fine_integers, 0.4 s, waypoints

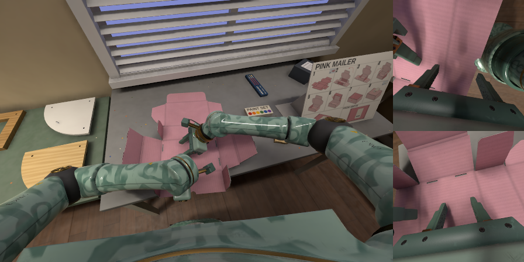R 433 21 18, 1 65 -76, 100 -1 0, 56. L 291 23 32, 16 0 -99, -99 2 -16, 88. Base. Head -6 56. Camera 151 -8 563, 56 -6 -83, -11 -99 0
43322,2132,1849,-18279,-18055,-6721,5551,29120,2317,3175,-21118,21548,-1675,8782,0,0,0,-1063,9782

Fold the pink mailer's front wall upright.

43232,2040,820,-18351,-18075,-6676,5529,29141,2393,2897,-21186,21511,-1692,8782,3,-11,1,-1057,9780
